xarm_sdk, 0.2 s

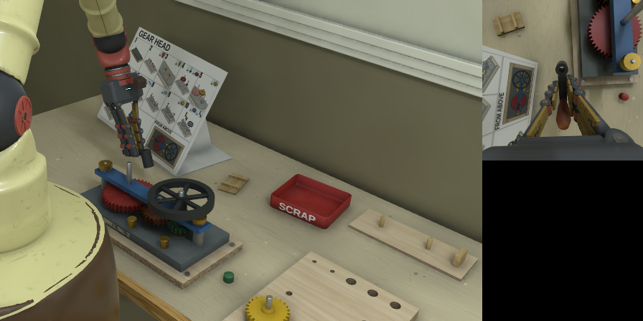R 616 243 88, -6 -33 -94, -99 13 1, 17. Base. Camera -412 -665 823, 76 44 -48, 54 -84 8
arm.set_servo_cartesian([615.7, 242.9, 87.6, 179.3, -19.8, -97.3])
arm.set_gripper_position(112)
base.move(0.0, 0.0, 0.0)

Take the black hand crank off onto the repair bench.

arm.set_servo_cartesian([627.0, 249.1, 58.2, 179.8, -22.4, -97.2])
arm.set_gripper_position(59)
base.move(0.1, 0.0, 0.0)
